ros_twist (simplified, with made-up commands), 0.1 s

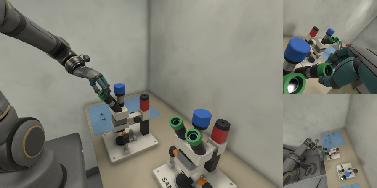R 285 133 1079, 28 -14 -95, 43 -87 25, 26, tips 13 20 104, 19 59 105, 4 59 105. Base. Camera 217 -309 1284, 40 81 -44, 89 -45 -1

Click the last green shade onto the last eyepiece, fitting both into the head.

twist: {linear: {x: 0.017, y: 0.003, z: -0.019}, angular: {x: 0.00, y: 0.00, z: 0.00}}
gripper: {position: 0.011}
thumb: {thumb_x: 0.000, thumb_y: 0.000, thumb_z: 0.000}
index: {index_x: 0.000, index_y: 0.000, index_z: 0.000}
middle: {middle_x: 0.000, middle_y: 0.000, middle_z: 0.000}
cmd_vel: {linear: {x: 0.000, y: 0.000}, angular: {z: 0.00}}
